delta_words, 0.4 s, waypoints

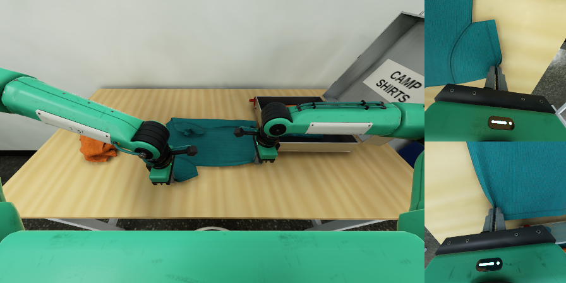R 172 466 293, 0 100 0, -1 0 100, 4. L -145 466 218, 0 100 0, 1 0 -100, 4. Base. Head 0 50. Camera 480, 0 77 64, 100 0 0

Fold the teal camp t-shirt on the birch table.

R up 6 away 4 tipaway 0 close 4 L up 21 away 9 tipaway 0 open 1 B500500500
